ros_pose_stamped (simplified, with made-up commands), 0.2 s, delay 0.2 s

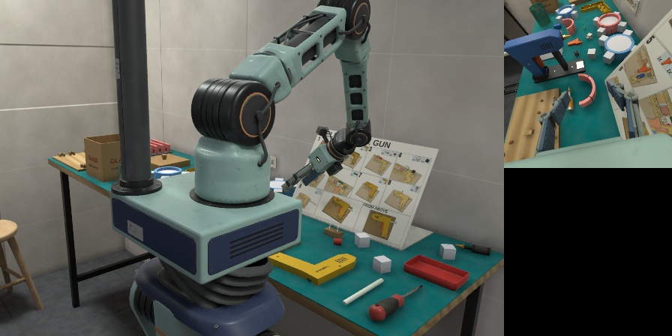R 557 286 125, 1 72 -70, 100 1 1, 86. Base. Camera -461 -550 520, 68 69 -26, 72 -69 2
pose: {position: {x: 0.5574, y: 0.2857, z: 0.1246}, orientation: {x: -0.647, y: -0.655, z: -0.280, w: 0.272}}
gripper: {position: 0.0862}
base: {forward: 0.0000, left: 0.0000, turn_left: 0.000}

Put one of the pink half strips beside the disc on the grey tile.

pose: {position: {x: 0.5639, y: 0.3039, z: 0.1200}, orientation: {x: -0.649, y: -0.658, z: -0.265, w: 0.273}}
gripper: {position: 0.0832}
